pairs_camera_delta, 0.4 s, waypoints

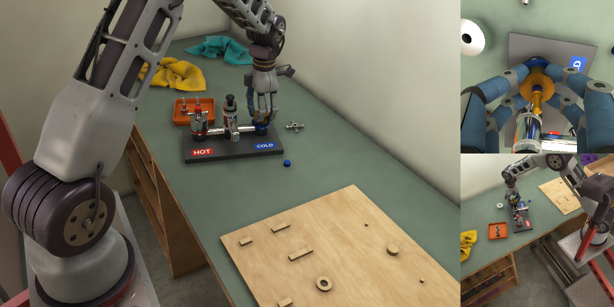R 89 -112 1090, 0 78 63, 33 60 -73, 17, tips 19 -16 145, 18 17 146, -18 16 146, -18 -17 146. Base. Camera 690, -1 -77 -64

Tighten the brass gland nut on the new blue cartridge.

position x=+0 y=-1 z=-1 rotation rx=+0.2 ry=+33.2 rz=+27.2 grip=-12 thumb thumb_x=+0 thumb_y=-1 thumb_z=+0 index index_x=+0 index_y=-1 index_z=+0 middle middle_x=+0 middle_y=+0 middle_z=-1 ring ring_x=+0 ring_y=-1 ring_z=+0 | base forward=+0 left=+0 turn_left=+0.0
